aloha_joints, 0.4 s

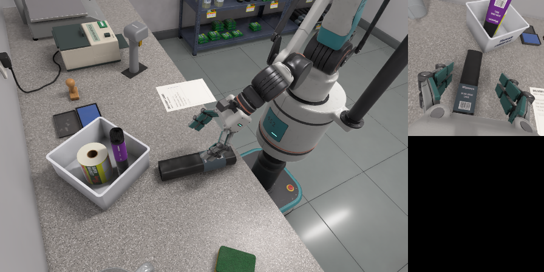R joints -17 16 148 -22 55 -145, 591 89 122, 64 -13 -75, -19 -98 0, 105. Torso joints 141. Camera 888 479 732, -40 -51 -77, -86 50 12
[-0.295, 0.273, 2.586, -0.390, 0.952, -2.526, 0.87, 0.141]

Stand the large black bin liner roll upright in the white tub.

[-0.356, 0.290, 2.688, -0.387, 1.016, -2.492, 0.87, 0.141]
